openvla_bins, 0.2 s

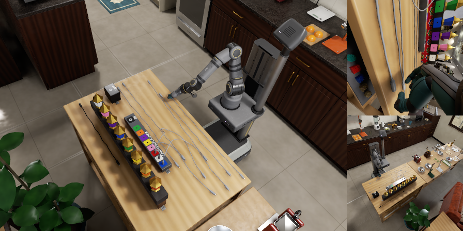R -13 -142 1872, -38 -3 92, -82 47 -32, 15, tips 14 21 91, 14 58 92, 5 37 63. Base. Camera 1444, 5 -60 -80

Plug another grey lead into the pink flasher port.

126 131 133 128 127 127 42 128 128 128 128 128 128 128 128 128 128 128 128
